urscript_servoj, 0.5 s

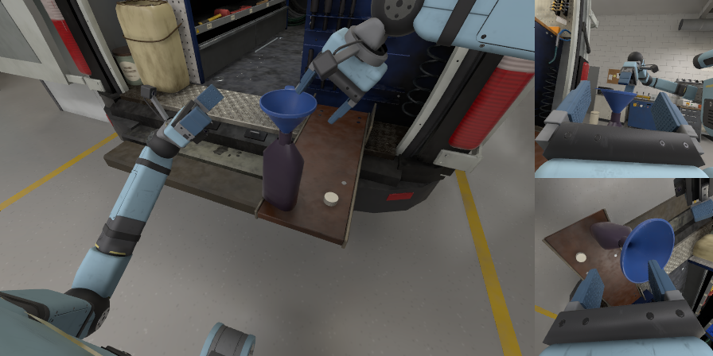R joints 103 16 -89 95 -77 64 -91, 555 93 328, 8 49 -87, 15 86 49, 69. L joints 10 23 8 111 145 -57 106, 520 321 291, 21 -74 64, -96 -29 -1, 94. Torso joints 144. Camera 144 31 518, 67 27 -69, 38 -93 0
servoj([1.7985, 0.2759, -1.5576, 1.6562, -1.3354, 1.1119, -1.5828]) # right
rq_move(67) # right
servoj([0.1693, 0.3991, 0.1348, 1.9432, 2.5256, -0.9973, 1.8527]) # left
rq_move(0) # left
set_torso([0.144])

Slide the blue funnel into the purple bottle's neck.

servoj([1.8681, 0.3400, -1.5037, 1.6705, -1.2481, 1.1897, -1.6116]) # right
rq_move(0) # right
servoj([0.1709, 0.3998, 0.1341, 1.9434, 2.5253, -0.9954, 1.8543]) # left
set_torso([0.143])
